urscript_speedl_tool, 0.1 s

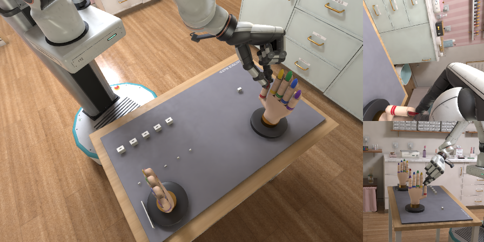R 225 465 424, 40 74 -54, 84 -7 53, 0, tips 21 51 177, 24 71 178, 9 64 89, -15 61 79, -31 59 72. Base. Camera 1373, -7 85 52, 100 8 0

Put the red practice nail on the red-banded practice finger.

speedl(in_tool([-0.008, 0.001, -0.008, 0.00, 0.00, 0.00]), a=5)
rq_move(254)
set_thumb([-0.005, -0.032, -0.005])
set_index([-0.014, 0.077, 0.006])
set_middle([0.000, -0.005, 0.026])
set_ring([0.001, -0.007, 0.013])
set_little([0.000, 0.000, 0.000])
set_base([0.000, 0.000, 0.00])
